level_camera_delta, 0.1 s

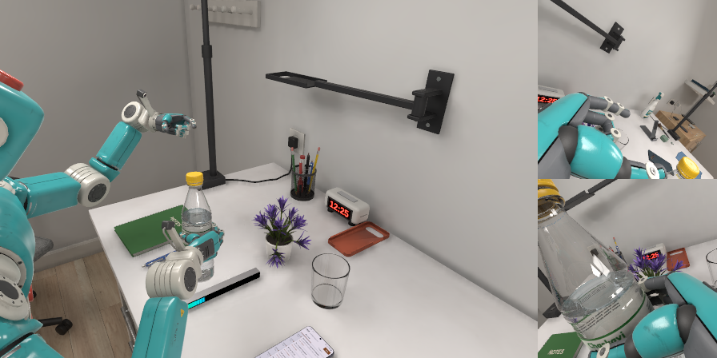R -128 400 570, -43 21 88, 90 0 44, 51, tips 8 -1 83, 13 60 84, 2 59 83, -9 59 81, -19 57 73. L -189 250 743, 37 0 -93, -93 0 -37, 34, tips 10 -1 82, 10 -60 83, 4 -29 49, -7 -26 43, -14 -26 39. Camera 1334, 1 45 89, 100 -2 0

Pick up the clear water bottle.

R501487518501480500485t503537495i500487500m500486498r501493500l500498501 L515500482500500500499t500499500i500500500m500500500r500500500l500500500
